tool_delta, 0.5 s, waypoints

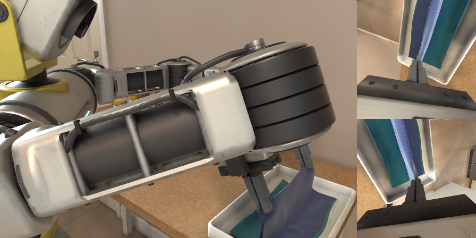R 160 335 459, 34 89 -30, 67 -46 -59, 2. L 311 335 626, 34 89 -30, -67 45 59, 2. Base. Camera 426, 0 33 94, 100 0 0

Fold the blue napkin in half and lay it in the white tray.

R500468511500500500498 L500532512500500500503 B500500500
